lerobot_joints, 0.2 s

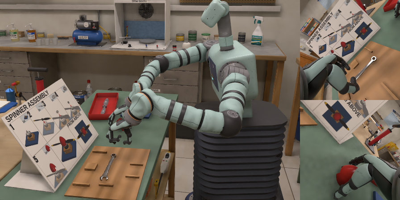R joints 97 4 -82 61 77 -95 122, 571 124 14, 0 0 -100, 98 -18 0, 80, tips 13 -7 104, 20 86 105, 5 86 105. L joints 26 76 1 92 99 -82 25, 537 474 109, 1 0 -100, -99 15 -1, 14, tips 14 -21 91, 14 -58 92, 5 -36 62. Torso joints 199. Base. Camera 415 1499 683, 1 -93 -36, -100 -1 -1
{"right_j1.pos": 96.6, "right_j2.pos": 4.4, "right_j3.pos": -82.0, "right_j4.pos": 60.6, "right_j5.pos": 77.5, "right_j6.pos": -95.0, "right_j7.pos": 121.9, "right_grip.pos": 100, "right_thumb_x.pos": 13.0, "right_thumb_y.pos": -7.2, "right_thumb_z.pos": 104.3, "right_index_x.pos": 20.0, "right_index_y.pos": 85.7, "right_index_z.pos": 105.4, "right_middle_x.pos": 5.3, "right_middle_y.pos": 86.0, "right_middle_z.pos": 104.8, "left_j1.pos": 26.2, "left_j2.pos": 75.8, "left_j3.pos": 1.5, "left_j4.pos": 92.2, "left_j5.pos": 99.3, "left_j6.pos": -81.6, "left_j7.pos": 24.5, "left_grip.pos": 17, "left_thumb_x.pos": 14.5, "left_thumb_y.pos": -20.7, "left_thumb_z.pos": 90.6, "left_index_x.pos": 14.0, "left_index_y.pos": -58.4, "left_index_z.pos": 92.0, "left_middle_x.pos": 5.1, "left_middle_y.pos": -36.3, "left_middle_z.pos": 62.2, "t1.pos": 199.4, "forward.pos": 0.0, "left.pos": 0.0, "turn_left.pos": 0.0}

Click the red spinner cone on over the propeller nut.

{"right_j1.pos": 96.6, "right_j2.pos": 4.4, "right_j3.pos": -82.0, "right_j4.pos": 60.7, "right_j5.pos": 77.5, "right_j6.pos": -95.0, "right_j7.pos": 122.0, "right_grip.pos": 88, "right_thumb_x.pos": 13.0, "right_thumb_y.pos": -2.2, "right_thumb_z.pos": 104.3, "right_index_x.pos": 20.0, "right_index_y.pos": 80.7, "right_index_z.pos": 105.4, "right_middle_x.pos": 5.3, "right_middle_y.pos": 80.0, "right_middle_z.pos": 104.8, "left_j1.pos": 26.2, "left_j2.pos": 75.8, "left_j3.pos": 1.5, "left_j4.pos": 92.2, "left_j5.pos": 99.3, "left_j6.pos": -81.6, "left_j7.pos": 24.6, "left_grip.pos": 18, "left_thumb_x.pos": 14.6, "left_thumb_y.pos": -20.3, "left_thumb_z.pos": 90.6, "left_index_x.pos": 13.8, "left_index_y.pos": -58.8, "left_index_z.pos": 92.0, "left_middle_x.pos": 5.1, "left_middle_y.pos": -36.3, "left_middle_z.pos": 62.3, "t1.pos": 199.4, "forward.pos": 0.1, "left.pos": 0.0, "turn_left.pos": 0.0}
